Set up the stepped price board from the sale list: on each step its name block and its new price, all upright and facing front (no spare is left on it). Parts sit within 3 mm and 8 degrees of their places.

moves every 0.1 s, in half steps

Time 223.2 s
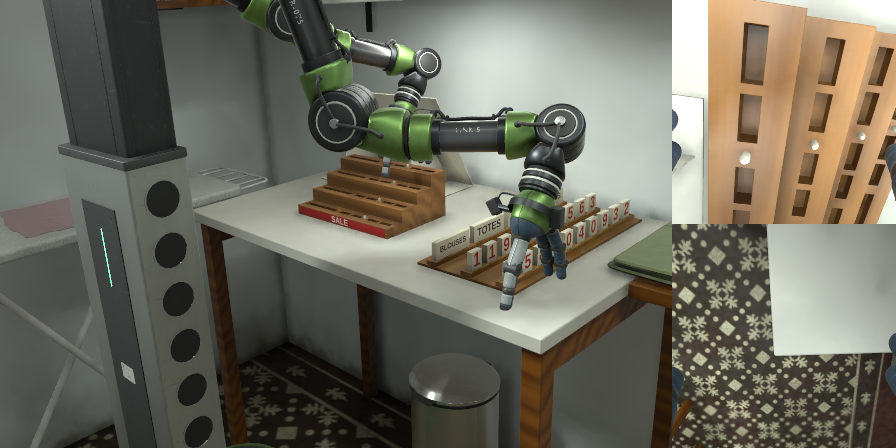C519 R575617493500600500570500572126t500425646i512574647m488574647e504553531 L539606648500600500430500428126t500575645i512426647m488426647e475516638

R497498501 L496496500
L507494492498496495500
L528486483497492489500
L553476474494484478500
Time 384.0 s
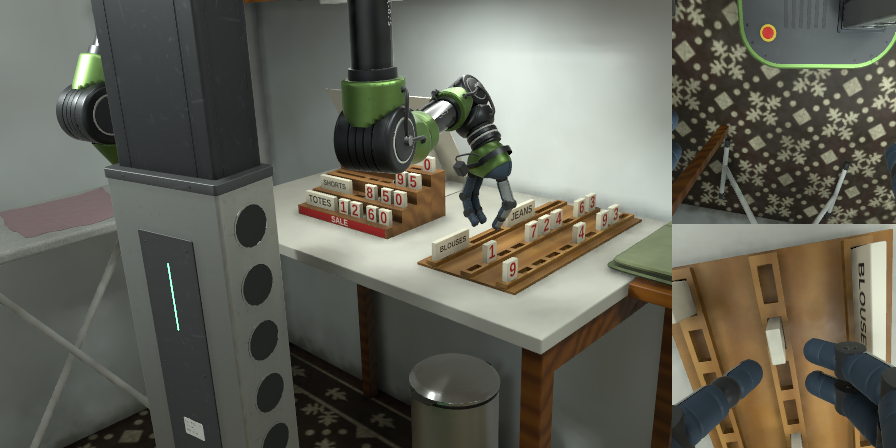C519 R571614560496600499436498577026t500478646i512521647m488521647e517557501 L431659572502600502434503425126t500575645i512426647m488426647e400546535

R509518491
hold
hold
hold
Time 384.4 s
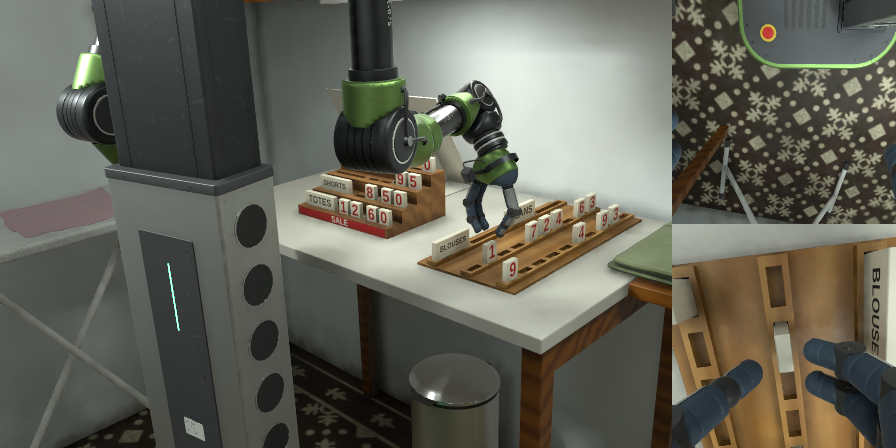C519 R572616559493600499434496575026t500478646i512521647m488521647e517557501 L431659572502600502434503425126t500575645i512426647m488426647e400546535

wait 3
R498500499
hold
R497500501
hold
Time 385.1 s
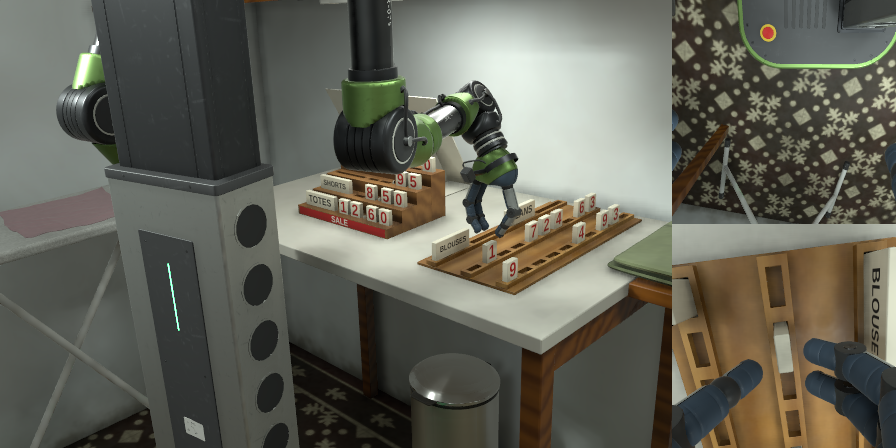C519 R572616559493600499434496575026t500478646i512521647m488521647e517557501 L431659572502600502434503425126t500575645i512426647m488426647e400546535

hold
hold
R501520498501498503500
R501540498t500505500i500495500m500496500
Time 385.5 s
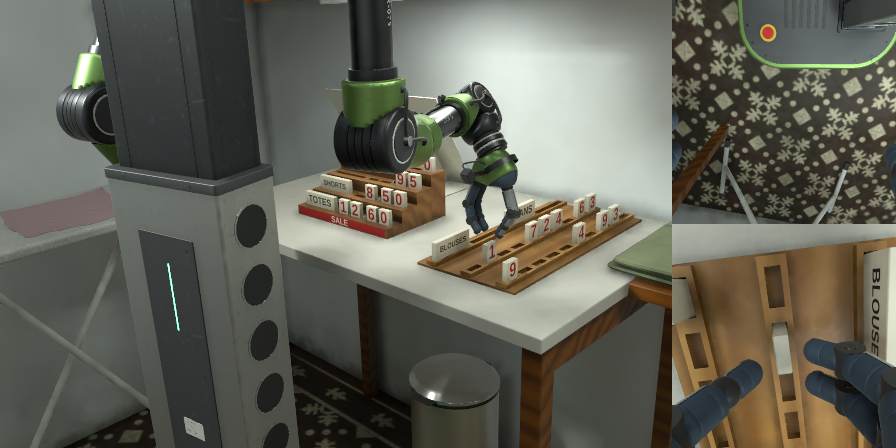C519 R572618559492600499434495575026t500478646i512521647m488521647e517557501 L431659572502600502434503425126t500575645i512426647m488426647e400546535

R501552498i500494500m500495500
R501548498t500506500i500494500
R500532500t500506500i500494500m500495500
Rt500506500i500494500m500495500
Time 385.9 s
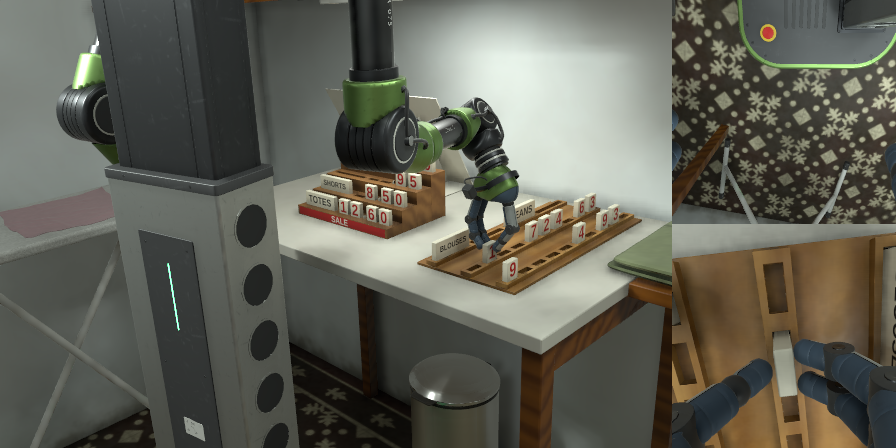C519 R572625559492600499433495574012t500485646i512514647m488515647e517557502 L431659572502600502434503425126t500575645i512426647m488426647e400546535

R498506499t500506500i500494500m500495500
R498498499t500501500i500494500m500495500
R499484497505500498500t500507497i500494497m500495498
R498468499510502499500t500518491i500486493m500487494
